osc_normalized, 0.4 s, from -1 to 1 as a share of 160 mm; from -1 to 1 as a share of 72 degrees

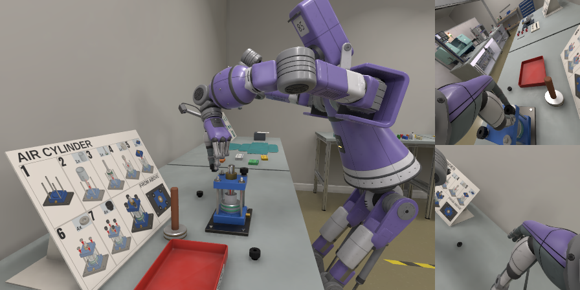R 496 -81 340, 0 0 -100, 100 0 0, 96, tips 15 -12 123, 21 106 124, 4 106 125, -13 107 122. L 531 294 176, 1 0 -100, 40 -91 1, 9, tips 15 -30 124, 15 -63 125, 6 -45 62, -11 -43 55. Base. Camera 505 1025 350, 2 -99 -16, -100 -2 0

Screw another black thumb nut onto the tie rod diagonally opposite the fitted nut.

[0.000, 0.000, 0.000, 0.000, 0.000, 0.000, -1.00, 0.000, 0.000, 0.000, 0.000, 0.000, 0.000, 0.000, 0.000, 0.000, 0.000, 0.000, 0.000, -0.050, 0.085, -0.018, 0.003, -0.002, 0.170, 1.00, 0.000, 0.000, 0.000, 0.000, 0.000, 0.000, 0.000, 0.000, 0.000, 0.000, 0.000, 0.000, 0.000, 0.000, 0.000]
